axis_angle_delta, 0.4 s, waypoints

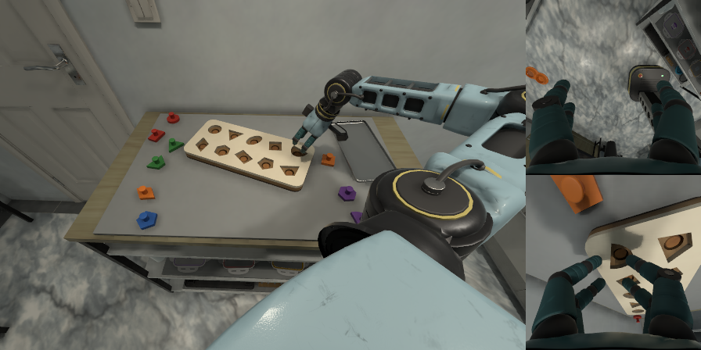R 390 -497 84, 32 5 -95, -15 99 0, 31, tips 18 -23 131, 19 24 131, -19 21 130, -19 -20 130. L 382 421 247, 0 0 -100, 0 -100 0, 112, tips 19 66 131, 19 -66 131, -19 -66 131, -19 66 131. Base. Head -43 51. Camera 108 -52 546, 46 -43 -78, -68 -73 0

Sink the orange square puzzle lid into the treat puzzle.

right position: -6.2 -4.5 0.0; rotation: -0.15 0.61 0.78 14.0; gripper: 2.9; thumb: 0.0 0.0 0.0; index: 0.0 -0.2 0.0; middle: 0.0 0.2 0.1; ring: 0.0 -0.3 0.1
left position: 0.0 -0.1 0.0; rotation: 0.18 -0.98 0.06 0.1
base: 0.0 0.0 0.0
